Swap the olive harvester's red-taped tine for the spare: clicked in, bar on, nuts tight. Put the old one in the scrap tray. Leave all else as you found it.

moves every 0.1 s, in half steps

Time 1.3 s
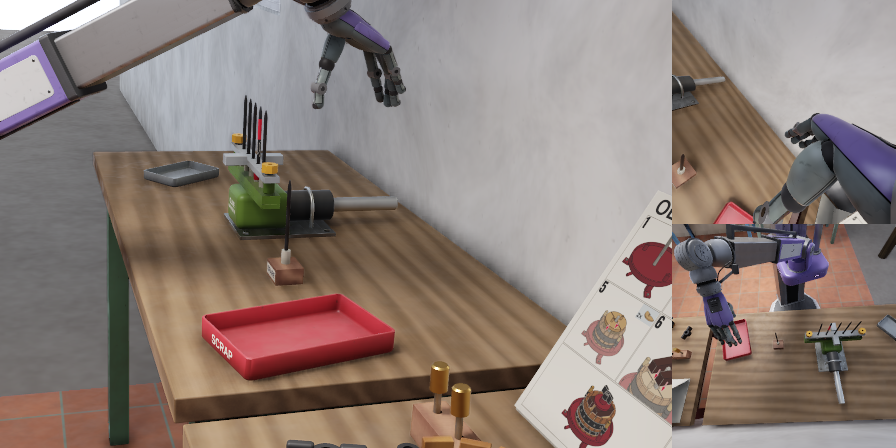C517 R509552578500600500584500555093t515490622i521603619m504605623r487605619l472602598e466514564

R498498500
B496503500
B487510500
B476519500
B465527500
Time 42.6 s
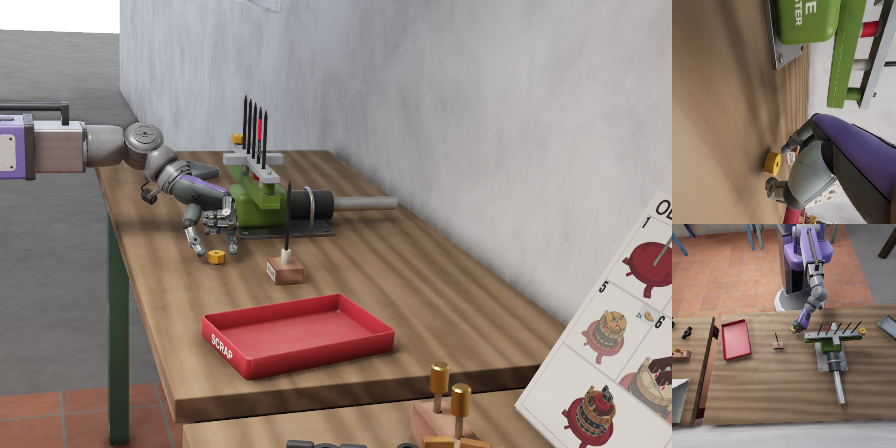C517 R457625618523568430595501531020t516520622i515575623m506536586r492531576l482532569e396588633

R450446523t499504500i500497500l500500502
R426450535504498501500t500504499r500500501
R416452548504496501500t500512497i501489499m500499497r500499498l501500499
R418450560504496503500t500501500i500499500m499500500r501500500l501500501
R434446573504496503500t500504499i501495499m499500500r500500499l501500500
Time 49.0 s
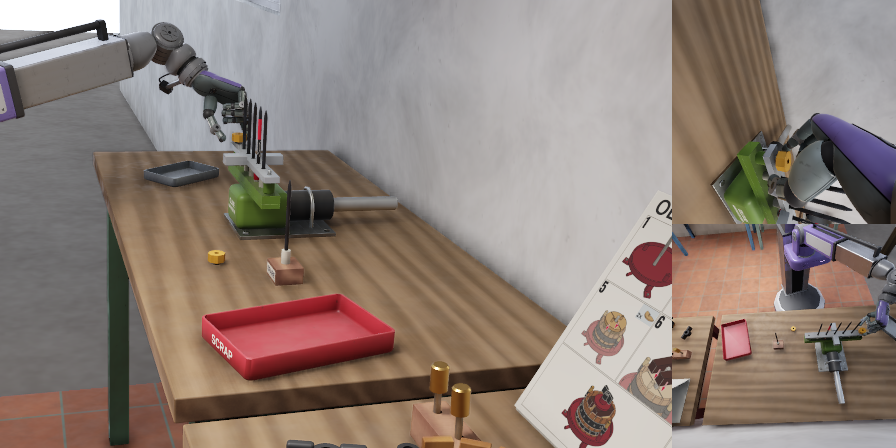C517 R453594701528579445590500544017t515525622i514577623m506537587r491531578l481532570e398558696

R538494530t500499500i501490500
R543496498i501496500
R520498463i500501500
R508500445
R509502451t498504500
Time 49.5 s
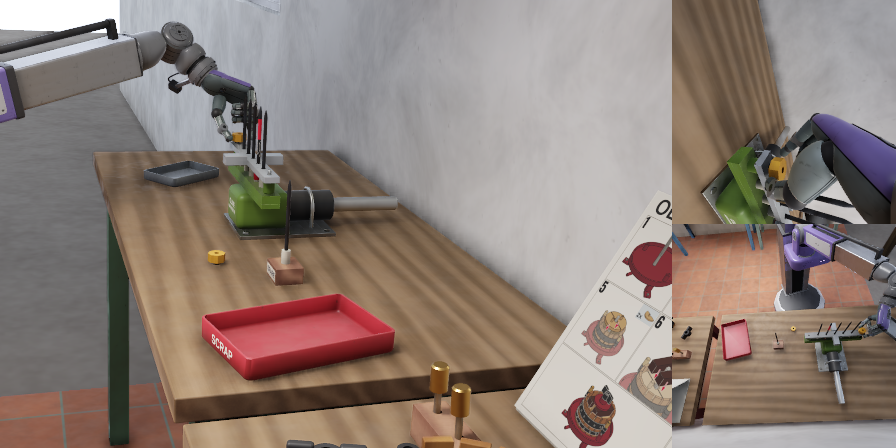C517 R459594699527579445590500544018t516521622i515570623m506537587r491531578l481532570e403557695

R506500471t499505500
Rt500502500
hold
Rt500499500
hold
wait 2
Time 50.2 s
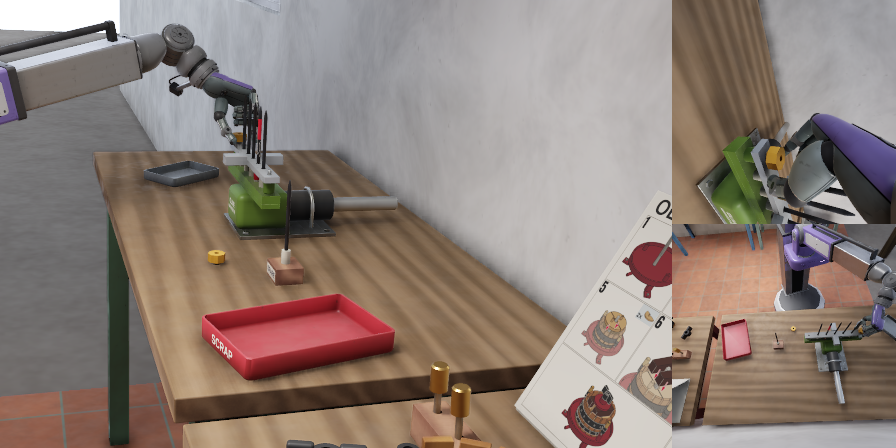C517 R460594696527579445590500544015t515524622i515571623m506537587r491531578l481532570e404557692

R484496483
R471494475
R474494498
R485498534
R476502549
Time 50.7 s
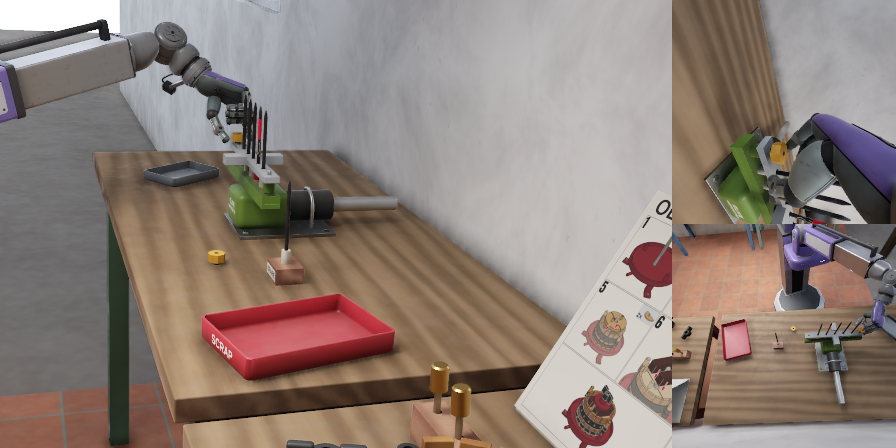C517 R456594698527579445590500544017t515524622i514576623m506537587r491531578l481532570e400557692

R467502546i501493500
R498498538i501492500
R538494530i501491499
R543496498i501497500
R524498463i500502500
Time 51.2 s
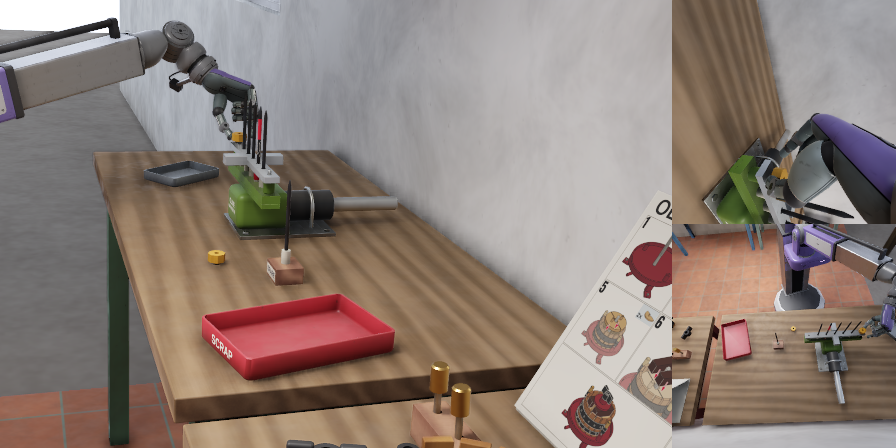C517 R458594704527579445590500544016t517521622i515568623m506537587r491531578l481532570e403557700

R522500447
R532502448t497505499
R498500457t499507499
R459494465
R454494499t500501500
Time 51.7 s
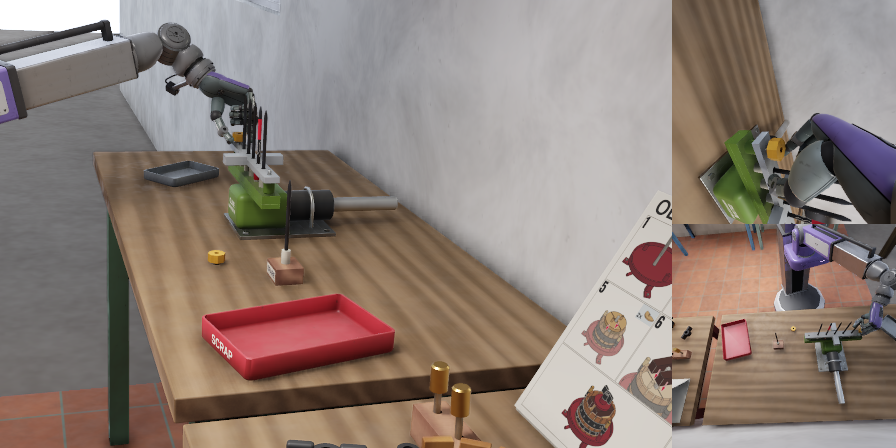C517 R457593693528579445590500545014t515525622i515572623m506537587r491531578l481532570e402557690

R475498533t500499500
R476504549
R469502544i501493500
R500498538i501491499
R538494528i502491499
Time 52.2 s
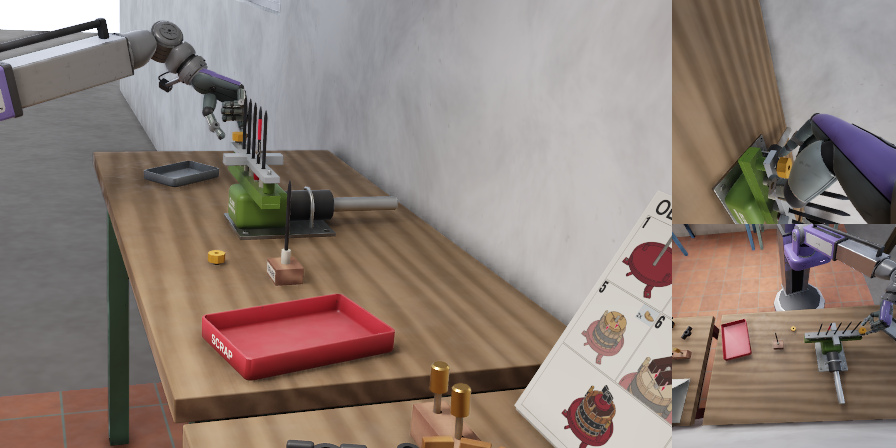C517 R455594704528579445590500544014t515524622i515570623m506537587r491531578l481532570e398557698

R543496498i501497499
R522498463i500502500
R522500447
R532502448
R500500458t499506499
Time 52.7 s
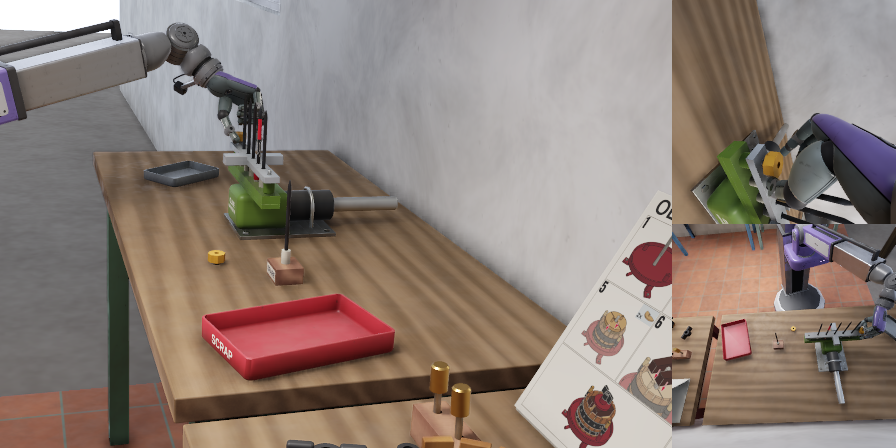C517 R462594696527579445590500544016t515523622i515570623m506537587r491531578l481532570e406557694

R459494465
R456494499t500501500
R477498533
R476502549t500499500
R469502544
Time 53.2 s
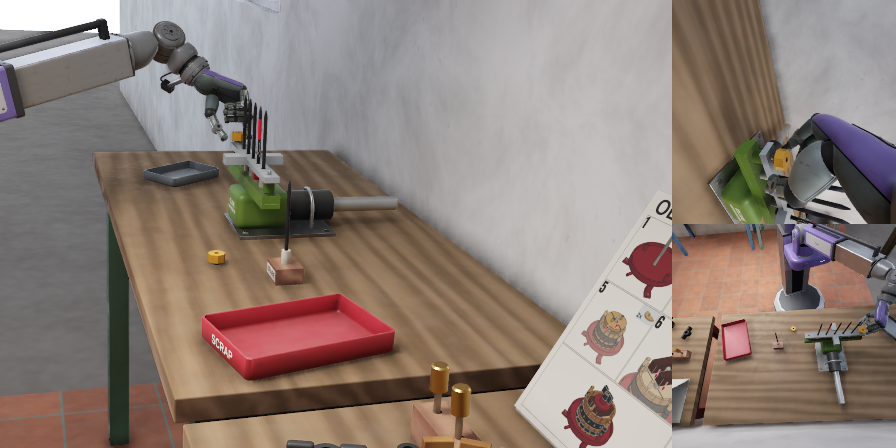C517 R454594700528579445590500544018t515524622i514577623m506537587r491531578l481532570e399557695

R498498538i501493500
R538494530i501491500
R543496498i500497500
R522498463i500501500
R522500447
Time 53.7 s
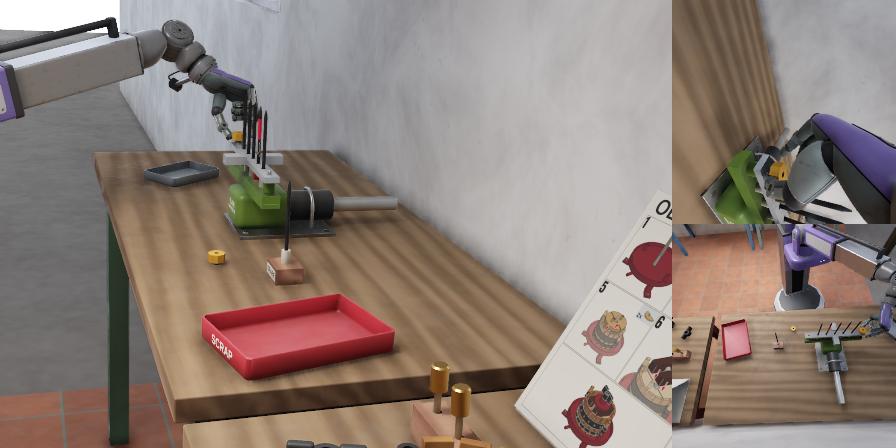C517 R459593701527579445590500544019t516520622i515570623m506537587r491531578l481532570e403556698

R534502449
R510500461t499506500
R476496474
R465494505t500501500
R475494535
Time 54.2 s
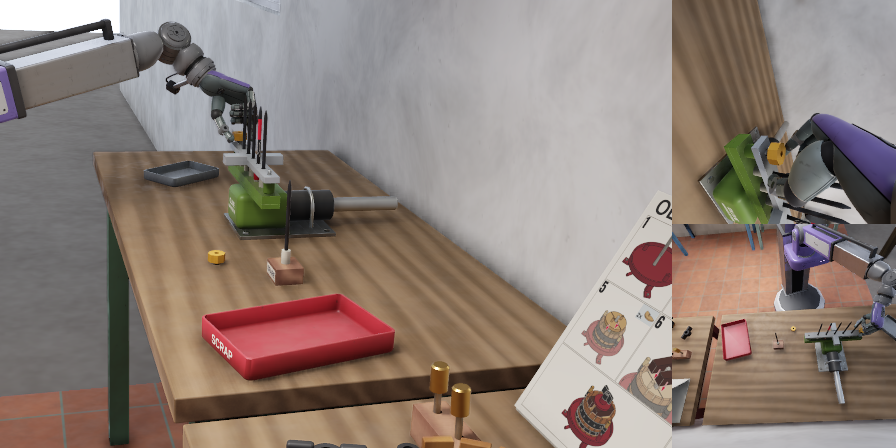C517 R458593696528579445590500545014t515525622i515571623m506537587r491531578l481532570e403557691

R477494547
R475494543
R499496532
R525500520
R528502488
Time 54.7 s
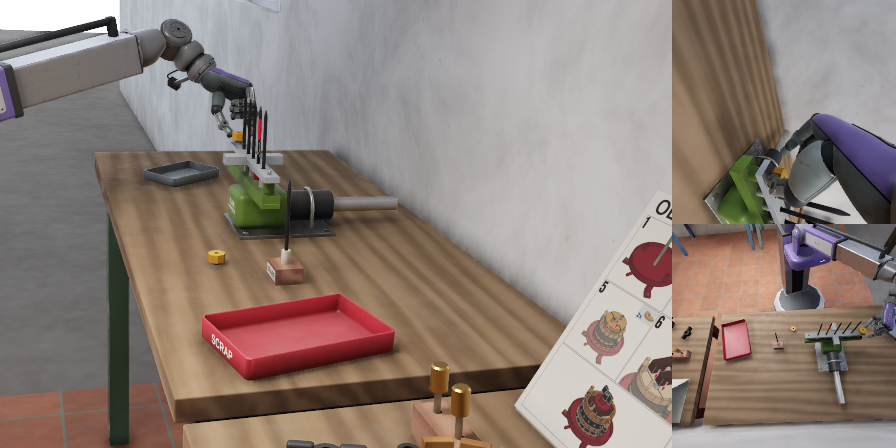C517 R458593705527579445590500544015t515524622i515571623m506537587r491531578l481532570e402556701

R512502457
R506500444
R509502451
R506500473t500504499
Rt500501500
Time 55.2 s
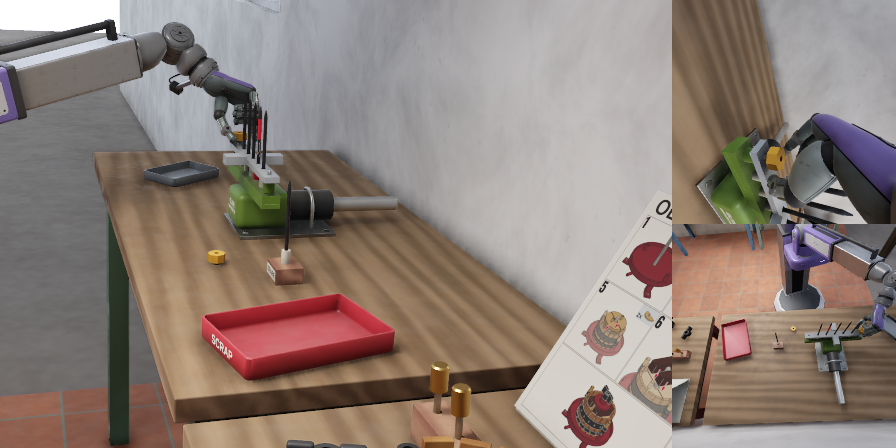C517 R460594696527579445590500544014t515524622i515571623m506537587r491531578l481532570e404557693

hold
hold
R494498487
R491496482
R487494504
R485494534
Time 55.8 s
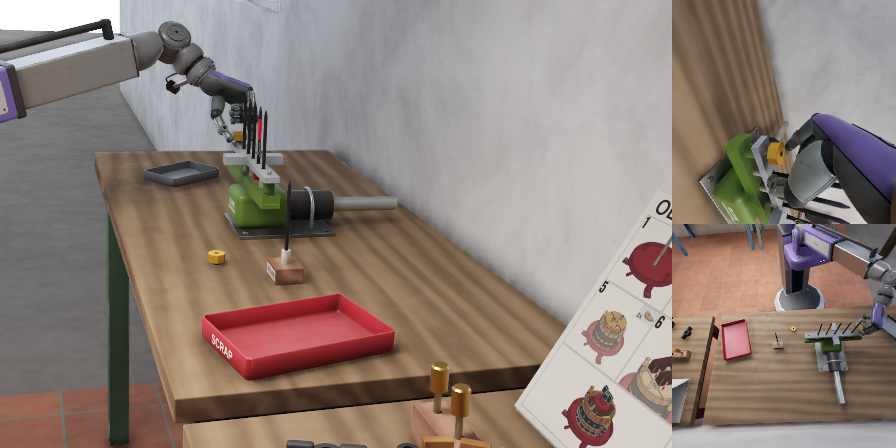C517 R458593696527579445590500545014t515524622i515571623m506537587r491531578l481532570e402557691

R477494547
R475496543
R499498532
R525500520
R528500490
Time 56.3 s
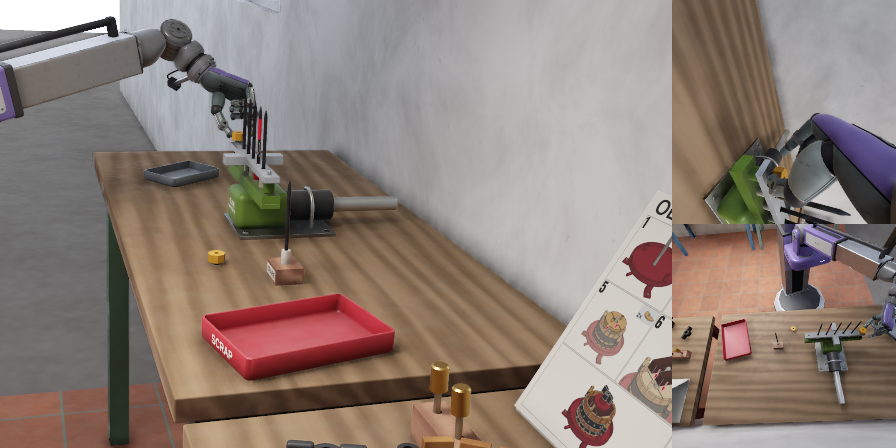C517 R458593705527579445590500544015t515523622i515571623m506537587r491531578l481532570e402556701

R516500460
R522502445
R534504449
R510500463t500506499
R476496474
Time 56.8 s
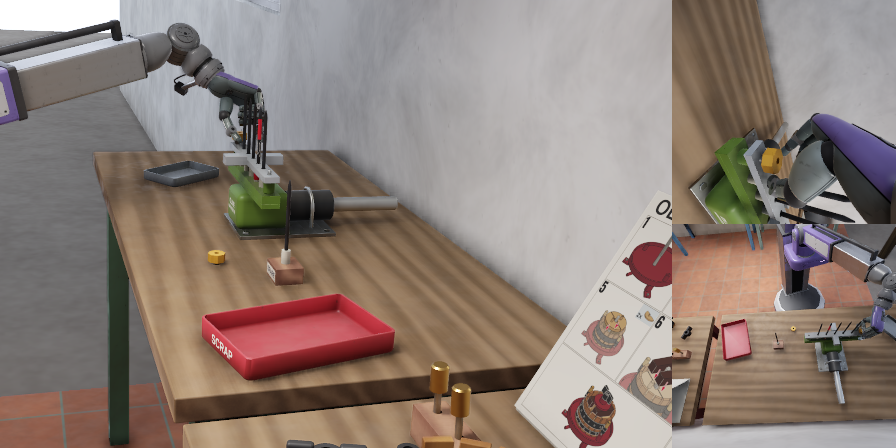C517 R462594695527579445590500544015t515524622i515571623m506537587r491531578l481532570e406557692

R465492503t500501500
R475494533
R477494547t500499500
R475496543
R497496534
